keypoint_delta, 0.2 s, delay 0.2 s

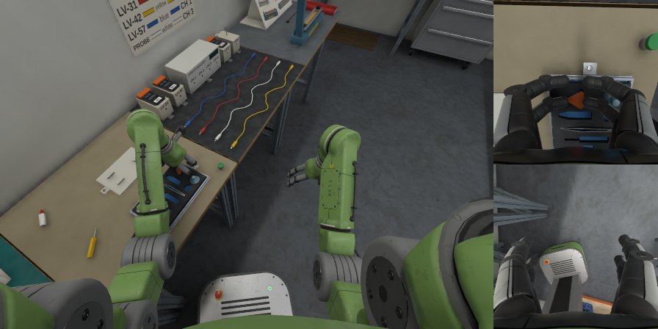R 225 669 353, -3 100 8, 99 4 -15, 126, tips 18 -74 147, 18 74 147, -18 74 147, -18 -74 147. L -227 639 406, 10 98 18, 87 0 -49, 18, tips 18 17 130, 18 -17 131, -18 -19 131, -18 18 131. Base. Camera 666, 0 84 54, 100 0 0

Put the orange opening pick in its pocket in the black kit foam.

L499505500496499502504499498t500500500i500500500m500509495r500491496 B500500500
